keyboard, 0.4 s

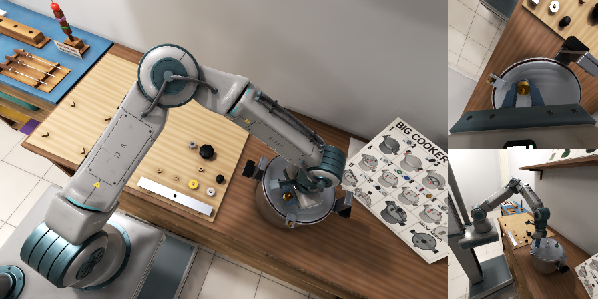R 261 668 204, 0 100 0, -28 -1 96, 25. Base. Camera 1626, 10 88 46, 99 -11 0

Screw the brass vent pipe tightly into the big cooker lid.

> d1 e21 x25
